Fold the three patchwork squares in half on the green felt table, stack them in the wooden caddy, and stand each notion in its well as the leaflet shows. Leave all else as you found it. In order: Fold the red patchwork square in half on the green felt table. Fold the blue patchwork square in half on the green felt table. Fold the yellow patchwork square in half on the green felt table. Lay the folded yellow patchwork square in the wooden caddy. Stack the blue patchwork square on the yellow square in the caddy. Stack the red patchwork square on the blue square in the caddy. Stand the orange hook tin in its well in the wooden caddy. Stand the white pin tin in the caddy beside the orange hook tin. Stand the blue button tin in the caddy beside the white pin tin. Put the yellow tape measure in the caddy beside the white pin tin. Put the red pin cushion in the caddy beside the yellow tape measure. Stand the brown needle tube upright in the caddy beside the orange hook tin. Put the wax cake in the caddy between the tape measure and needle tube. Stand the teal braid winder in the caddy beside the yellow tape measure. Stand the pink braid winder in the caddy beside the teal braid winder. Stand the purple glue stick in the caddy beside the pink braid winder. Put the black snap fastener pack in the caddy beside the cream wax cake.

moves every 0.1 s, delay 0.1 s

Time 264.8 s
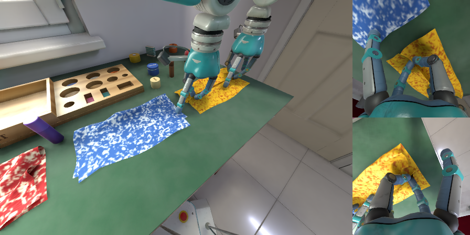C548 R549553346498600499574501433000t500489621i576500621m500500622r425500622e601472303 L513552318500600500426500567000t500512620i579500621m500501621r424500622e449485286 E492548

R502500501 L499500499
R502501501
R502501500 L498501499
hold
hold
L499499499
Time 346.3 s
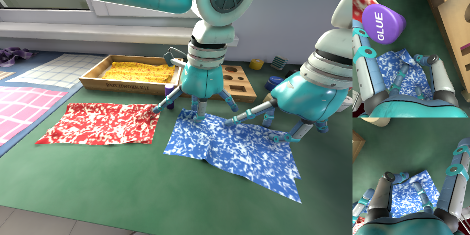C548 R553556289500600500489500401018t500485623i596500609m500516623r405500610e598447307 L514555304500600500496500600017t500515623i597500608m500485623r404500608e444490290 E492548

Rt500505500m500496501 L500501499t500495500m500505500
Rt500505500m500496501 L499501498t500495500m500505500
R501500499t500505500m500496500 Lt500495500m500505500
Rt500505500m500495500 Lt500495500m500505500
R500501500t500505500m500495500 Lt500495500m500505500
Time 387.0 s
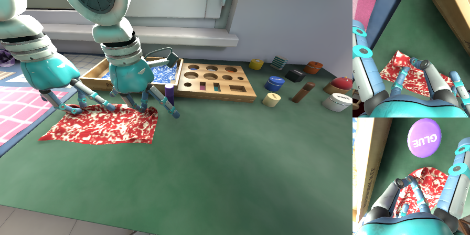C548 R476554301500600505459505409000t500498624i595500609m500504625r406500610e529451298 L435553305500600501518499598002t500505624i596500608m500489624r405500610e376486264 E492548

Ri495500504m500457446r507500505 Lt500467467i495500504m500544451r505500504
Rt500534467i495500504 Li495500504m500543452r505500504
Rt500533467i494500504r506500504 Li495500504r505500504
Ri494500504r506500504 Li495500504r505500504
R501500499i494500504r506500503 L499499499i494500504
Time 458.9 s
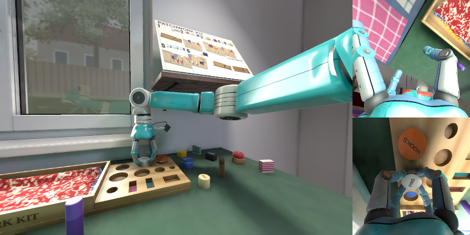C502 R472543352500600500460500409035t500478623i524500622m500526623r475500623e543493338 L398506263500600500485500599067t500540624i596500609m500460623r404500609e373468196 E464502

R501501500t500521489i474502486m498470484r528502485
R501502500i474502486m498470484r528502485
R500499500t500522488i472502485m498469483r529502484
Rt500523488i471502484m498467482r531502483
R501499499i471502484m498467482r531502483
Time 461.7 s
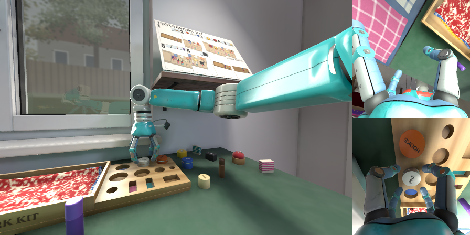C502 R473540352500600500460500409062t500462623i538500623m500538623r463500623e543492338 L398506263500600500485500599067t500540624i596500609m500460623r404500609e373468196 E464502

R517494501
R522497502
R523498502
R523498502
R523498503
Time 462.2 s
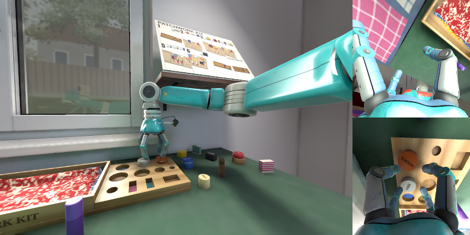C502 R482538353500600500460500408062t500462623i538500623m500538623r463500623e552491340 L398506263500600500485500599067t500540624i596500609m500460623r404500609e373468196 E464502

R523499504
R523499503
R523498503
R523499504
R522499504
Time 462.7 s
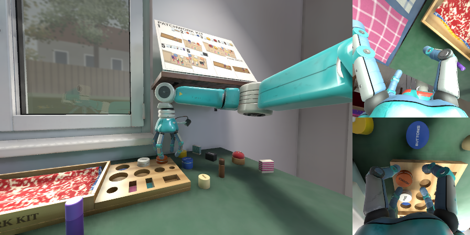C502 R494538355500600500460500408062t500462623i538500623m500538623r463500623e564491341 L398506263500600500485500599067t500540624i596500609m500460623r404500609e373468196 E464502

R521499504
R520500504
R519501504
R517502504
R515502504
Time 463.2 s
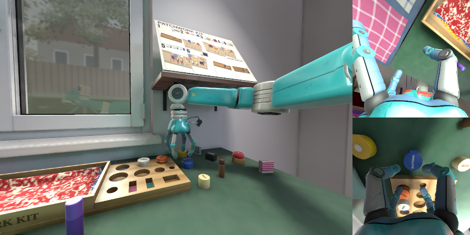C502 R505538358500600500460500408062t500462623i538500623m500538623r463500623e574490340 L398506263500600500485500599067t500540624i596500609m500460623r404500609e373468196 E464502

R513502503
R511501503
R506500501
hold
hold
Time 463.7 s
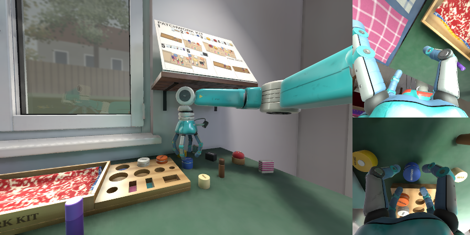C502 R511540359500600500460500408062t500462623i538500623m500538623r463500623e580489338 L398506263500600500485500599067t500540624i596500609m500460623r404500609e373468196 E464502

R501500500
R502501500
R502502499
R502503499
R502503499
R501503499500500501500
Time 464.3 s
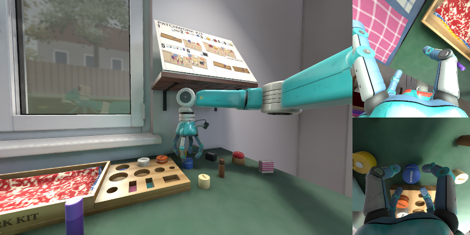C502 R512541359500600500460500408062t500462623i538500623m500538623r463500623e580490338 L398506263500600500485500599067t500540624i596500609m500460623r404500609e373468196 E464502

R501504500
R501504500
R500504499
R500503499
R501502499
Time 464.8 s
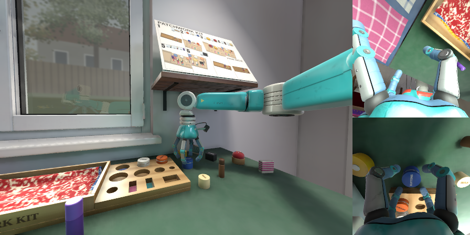C502 R512544359500600500460500408062t500462623i538500623m500538623r463500623e581491338 L398506263500600500485500599067t500540624i596500609m500460623r404500609e373468196 E464502

R501502499
hold
R500499500
hold
hold
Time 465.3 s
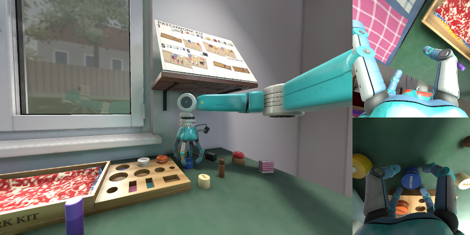C502 R512546359500600500460500408062t500462623i538500623m500538623r463500623e581492338 L398506263500600500485500599067t500540624i596500609m500460623r404500609e373468196 E464502

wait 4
R500498499
hold
hold
hold
Rt500505500i495500500m500495500r505500500
hold
Rm500495500
Rt500505500i495500500m500495500r504500500
Ri496500500m500495500r504500500
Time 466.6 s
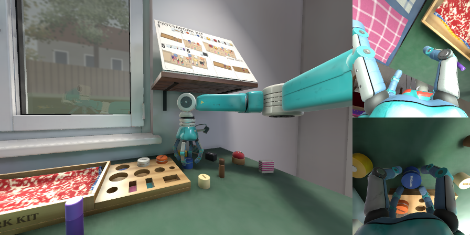C502 R512545359500600500460500408054t500467623i534500623m500534623r467500623e581492338 L398506263500600500485500599067t500540624i596500609m500460623r404500609e373468196 E464502

Rt500504500i496500500m500495500r504500500
Rt500504500i496500500m500495500r504500500
Rt500504500i496500500m500495500r504500500
Rt500504500i496500500m500495500r504500500
Rt500504500i496500500m500495500r504500500
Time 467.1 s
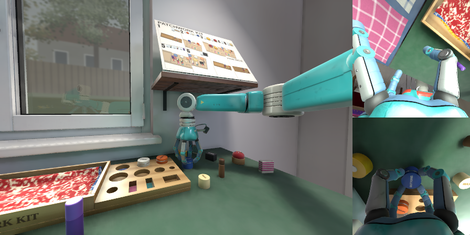C502 R512545359500600500460500408039t500474623i527500623m500526623r473500623e581492338 L398506263500600500485500599067t500540624i596500609m500460623r404500609e373468196 E464502

Rt500499500i496500500m500500499r504500500
Rt500504499i495500499m500494498r505500499
Rt500513495i483500493m500481492r517500493
Rt500521490i473500485m500471485r527500485
Rt500523488i469500482m500468482r531500482
Ri470500483r530500483
Rt500521489
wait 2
R501494499
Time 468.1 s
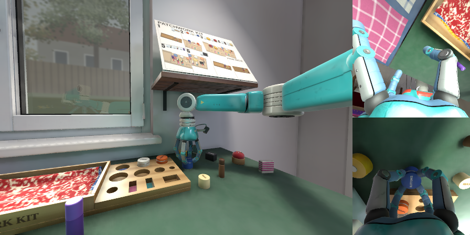C502 R512545359500600500460500408035t500476622i524500622m500524623r476500622e581492338 L398506263500600500485500599067t500540624i596500609m500460623r404500609e373468196 E464502

R501489499
R500487498
R499488497
R498490495
R496491491
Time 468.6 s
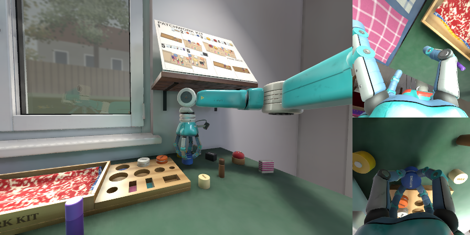C502 R512541359500600500460500408035t500476622i524500622m500524623r476500622e581490338 L398506263500600500485500599067t500540624i596500609m500460623r404500609e373468196 E464502

R492493487
R488494485
R486496486
R486498487
R485499488
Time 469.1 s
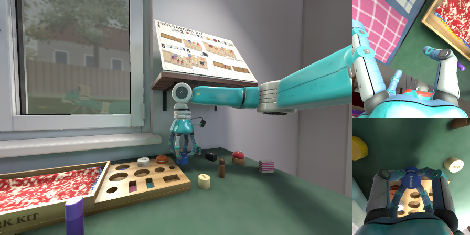C502 R506538352500600500460500408035t500476622i524500622m500524623r476500622e577490339 L398506263500600500485500599067t500540624i596500609m500460623r404500609e373468196 E464502

R483498488501501500500
R482498488
R481498488500500500500
R481499488
R481499488
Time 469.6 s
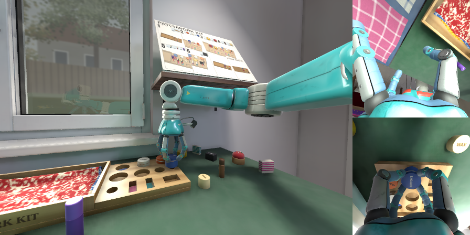C502 R496538346500600500460500408035t500476622i524500622m500524623r476500622e569491340 L398506263500600500485500599067t500540624i596500609m500460623r404500609e373468196 E464502

R480498488
R479498489
R479499490
R479499490501500500500
R479498491
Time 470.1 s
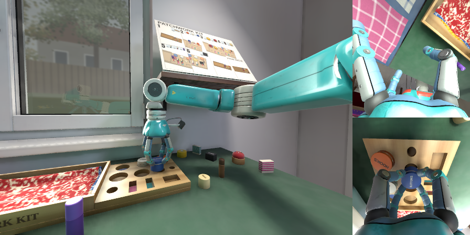C502 R485538340500600500460500408035t500476622i524500622m500524623r476500622e557493340 L398506263500600500485500599067t500540624i596500609m500460623r404500609e373468196 E464502

R478498493
R479498494
R479498495
R478498496
R478499498
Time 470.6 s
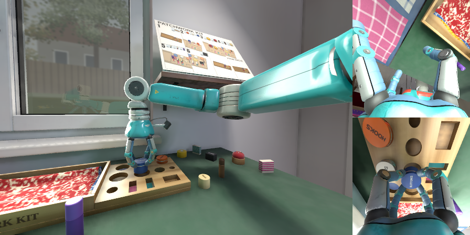C502 R473538337500600500460500408035t500476622i524500622m500524623r476500622e545493339 L398506263500600500485500599067t500540624i596500609m500460623r404500609e373468196 E464502

R479499500
R482499503
R486498506
R489498509
R491499511
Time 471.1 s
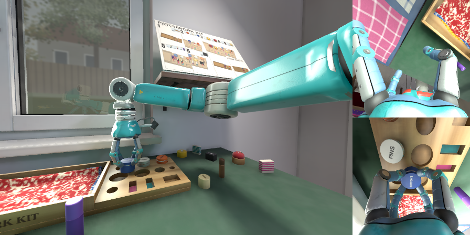C502 R463539339500600500460500408035t500476622i524500622m500524623r476500622e535492336 L398506263500600500485500599067t500540624i596500609m500460623r404500609e373468196 E464502

R491499510
R492499510
R493499509
R494498508
R495498507
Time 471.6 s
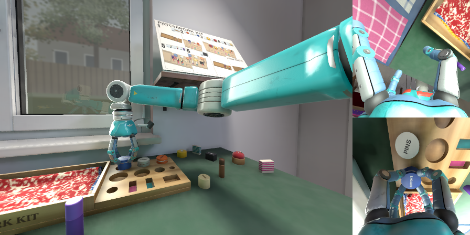C502 R458539344500600500460500408035t500476622i524500622m500524623r476500622e529491334 L398506263500600500485500599067t500540624i596500609m500460623r404500609e373468196 E464502

R497499504
hold
hold
hold
R500498499
R498498498
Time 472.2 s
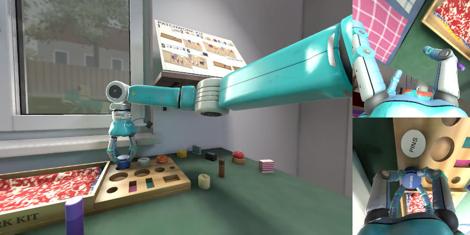C502 R457539346500600500460500408035t500476622i524500622m500524623r476500622e527490333 L398506263500600500485500599067t500540624i596500609m500460623r404500609e373468196 E464502

R498499497
hold
R500500499
R500500499
R501501499
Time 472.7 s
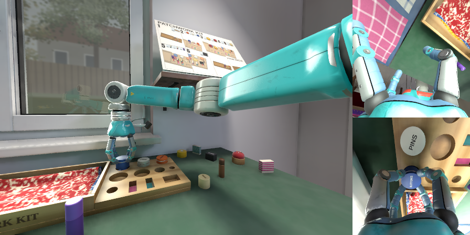C502 R456540346500600500460500408035t500476622i524500622m500524623r476500622e526490333 L398506263500600500485500599067t500540624i596500609m500460623r404500609e373468196 E464502

R501501499
R501501500
R500501500
R500501499
R500501499
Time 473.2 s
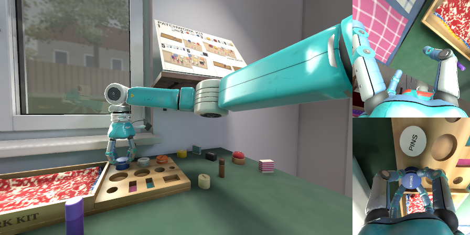C502 R456541346500600500460500408035t500476622i524500622m500524623r476500622e527491333 L398506263500600500485500599067t500540624i596500609m500460623r404500609e373468196 E464502

R501501499
R501501500
R501501500
R500501499
R500501499
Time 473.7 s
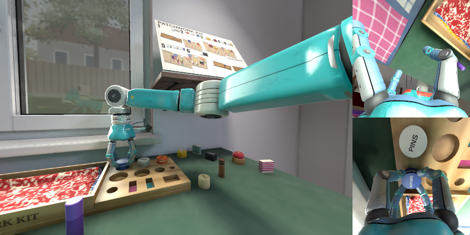C502 R456543346500600500460500408035t500476622i524500622m500524623r476500622e527492333 L398506263500600500485500599067t500540624i596500609m500460623r404500609e373468196 E464502

R501501499
R501501499
R500501500
R500502500
R500498499
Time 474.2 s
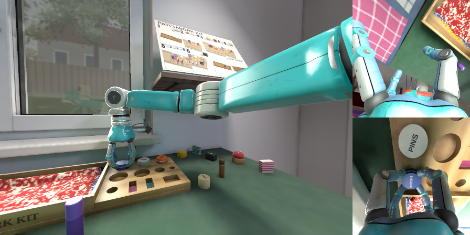C502 R456544346500600500460500408035t500476622i524500622m500524622r476500622e527493333 L398506263500600500485500599067t500540624i596500609m500460623r404500609e373468196 E464502

hold
hold
hold
R501499500
Rm500470483
Rt500518491i474500487m500474487r526500487
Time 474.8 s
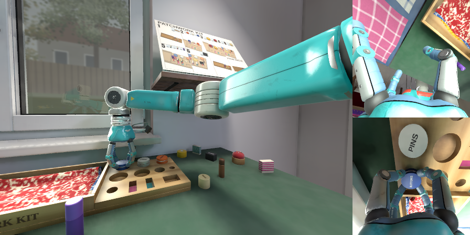C502 R456543346500600500460500408035t500476622i524500622m500524622r476500622e527492332 L398506263500600500485500599067t500540624i596500609m500460623r404500609e373468196 E464502

Rt500508497i488500496m500488496r512500496
Rt500499500i501500500m500501500r499500500
Rt500498500i502500500m500502500r498500500
Rt500497500i503500500m500503500r497500500
Rt500497500i503500500m500503500r497500500
Rt500494500i506500500m500506500r494500500
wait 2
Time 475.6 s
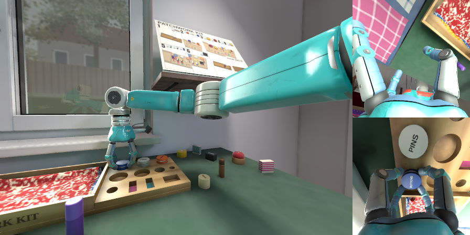C502 R456544346500600500460500408047t500469623i530500623m500530623r470500623e527492332 L398506263500600500485500599067t500540624i596500609m500460623r404500609e373468196 E464502

hold
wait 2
R500493499t500496500i504500500m500504500r496500500
R500488499501500500500
R501487499
R502489499501500500500
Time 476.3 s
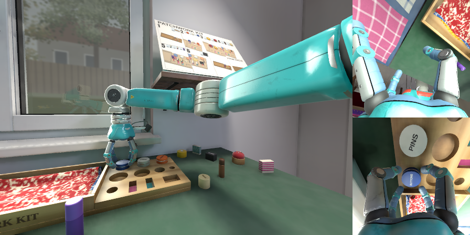C502 R456541346500600501460501408057t500464623i535500623m500535623r465500623e527491333 L398506263500600500485500599067t500540624i596500609m500460623r404500609e373468196 E464502

R507492500
R512494501501500501500
R517496503
R520497505501500500500
R521497506501500500500
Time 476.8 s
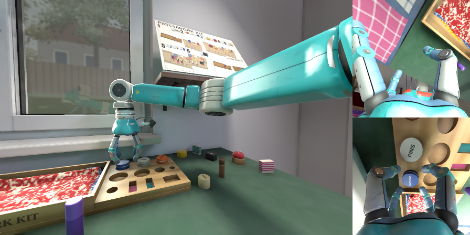C502 R460538346499600503460502408060t500463623i536500623m500536623r464500623e532490335 L398506263500600500485500599067t500540624i596500609m500460623r404500609e373468196 E464502

R520498506501500500500
R521499506501500500500
R521499506501500501500
R522498507501500501500
R522498507501500500500
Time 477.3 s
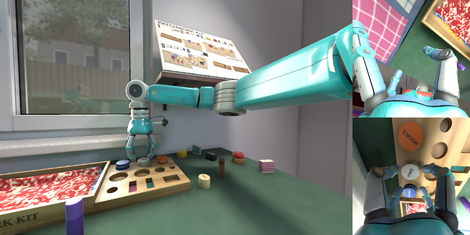C502 R472538350498600505460504408060t500463623i536500623m500537623r464500623e543490339 L398506263500600500485500599067t500540624i596500609m500460623r404500609e373468196 E464502

R521499508501500500500
R521499509501500501500
R522498511502500501500
R521498512
R520498513
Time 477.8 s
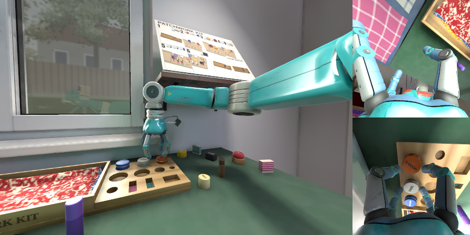C502 R483537355497600508460506409060t500463623i536500623m500537623r464500623e555490340 L398506263500600500485500599067t500540624i596500609m500460623r404500609e373468196 E464502

R519499514
R519499514
R519499515
R518499515
R517500515499500500500
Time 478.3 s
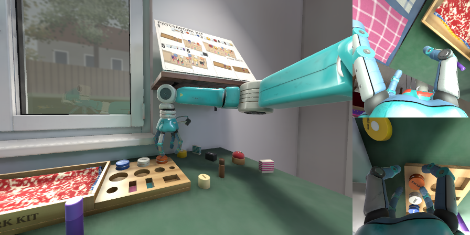C502 R493538364497600508460506409060t500463623i536500623m500537623r464500623e564489341 L398506263500600500485500599067t500540624i596500609m500460623r404500609e373468196 E464502

R517500514
R516500513
R515499513
R514500514
R512501514
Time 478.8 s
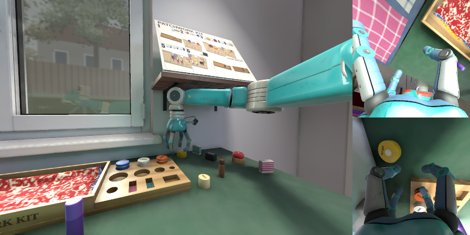C502 R502538372497600507460506409060t500463623i536500623m500537623r464500623e570489340 L398506263500600500485500599067t500540624i596500609m500460623r404500609e373468196 E464502

R510501514
R508502514
R507502514
R505502513
R504502512500500500500
